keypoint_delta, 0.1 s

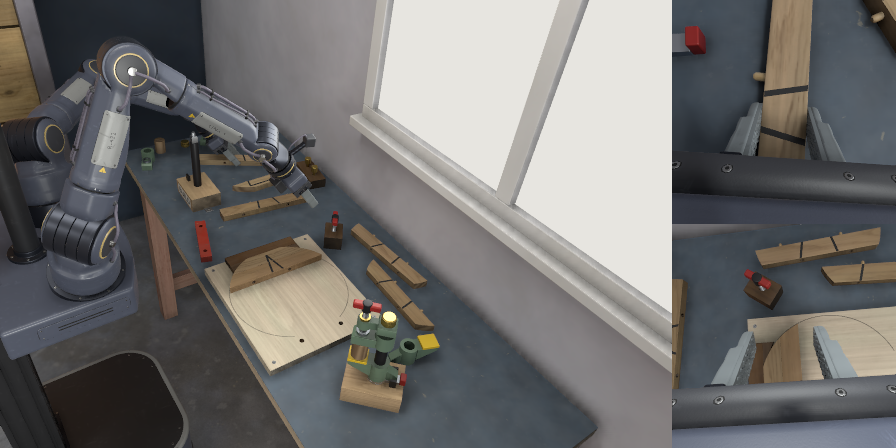R -8 772 1098, 45 83 33, 55 3 -83, 55. L -264 1004 1622, 60 80 6, 11 0 -99, 40. Base. Camera 1020, 5 61 79, 100 -9 0

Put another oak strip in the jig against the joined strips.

R509471516500502497500501497 L500481500498501510500501490 B500500500
